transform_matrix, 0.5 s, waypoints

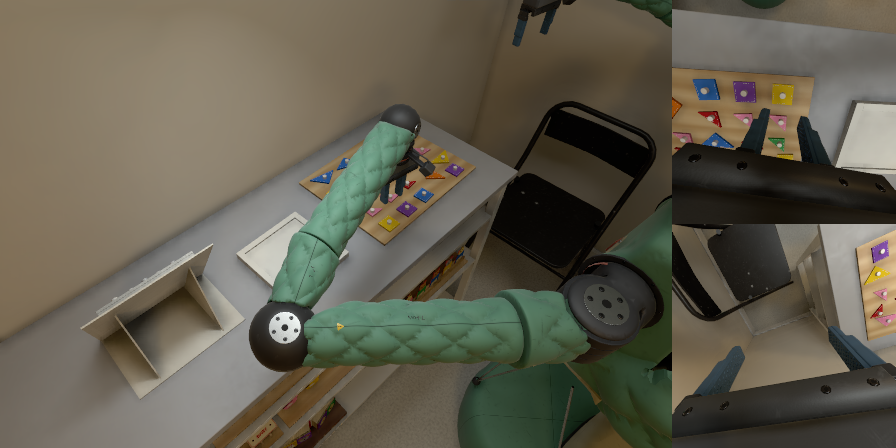R 699 -325 305, 0 0 -100, 0 100 0, 110. L 574 276 122, 0 0 -100, 0 100 0, 37. Camera 5 847 912, 54 -38 -75, -58 -81 -1
right matrix: -1.000 0.000 -0.001 0.699 0.000 1.000 -0.001 -0.325 0.001 -0.001 -1.000 0.305; gripper: 0.110
left matrix: -1.000 -0.003 -0.002 0.574 -0.003 1.000 -0.001 0.276 0.002 -0.001 -1.000 0.122; gripper: 0.037

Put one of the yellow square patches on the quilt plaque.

right matrix: -1.000 0.000 -0.001 0.699 0.000 1.000 -0.001 -0.324 0.001 -0.001 -1.000 0.307
left matrix: -1.000 -0.003 -0.001 0.573 -0.003 1.000 0.001 0.275 0.001 0.001 -1.000 0.124; gripper: 0.032
